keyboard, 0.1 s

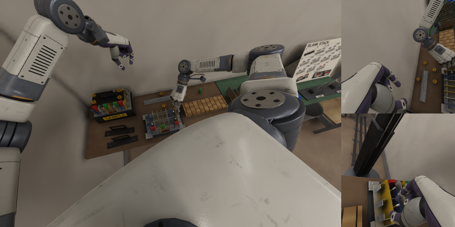R 54 596 391, -3 100 -6, -37 -6 -93, 13, tips 15 28 124, 15 67 125, 6 44 72, -10 41 65, -21 39 59. L -183 314 410, 0 100 0, -59 0 -81, 15, tips 15 -26 124, 15 -68 126, 7 -44 74, -10 -40 66, -22 -39 59. Base. Head -38 61. Camera 732, 0 87 49, 100 0 0

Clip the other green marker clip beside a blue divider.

R> d16 w18 e5
